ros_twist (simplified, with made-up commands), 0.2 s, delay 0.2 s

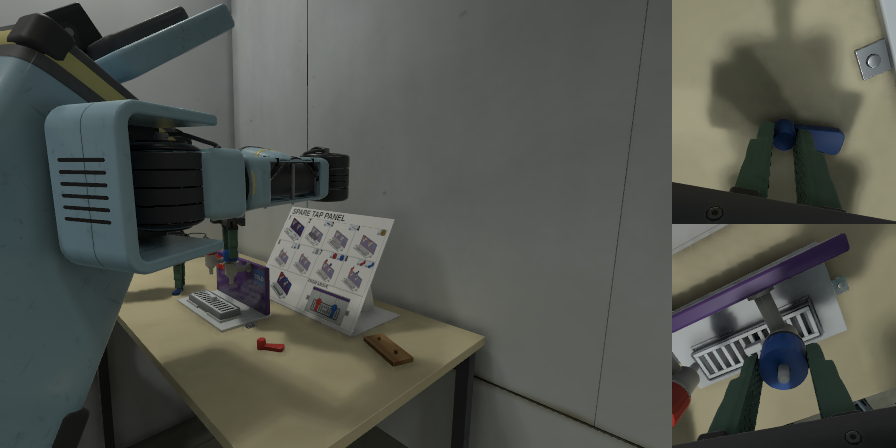R 476 -28 172, 0 0 -100, -59 -81 0, 36. L 576 250 24, -1 -1 -100, -88 -47 1, 18. Base. Camera -263 -608 376, 92 36 -14, 37 -93 1

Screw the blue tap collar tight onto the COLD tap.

right_twist: {linear: {x: 0.000, y: 0.000, z: 0.000}, angular: {x: 0.00, y: 0.00, z: -0.94}}
right_gripper: {position: 0.048}
left_twist: {linear: {x: 0.000, y: 0.000, z: 0.000}, angular: {x: 0.00, y: 0.00, z: 0.00}}
left_gripper: {position: 0.000}
cmd_vel: {linear: {x: 0.000, y: 0.000}, angular: {z: 0.00}}
